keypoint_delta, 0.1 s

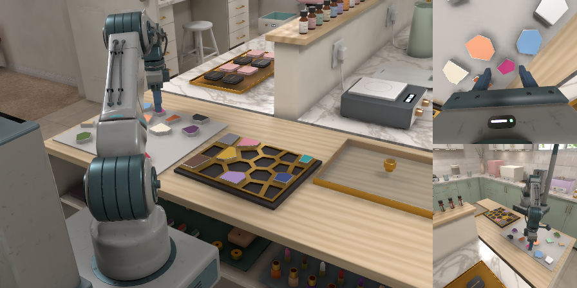R -219 564 1345, 0 100 0, -10 0 100, 62. Camera 609, -3 47 88, 100 5 0

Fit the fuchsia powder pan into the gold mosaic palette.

R499501501500501501500500501
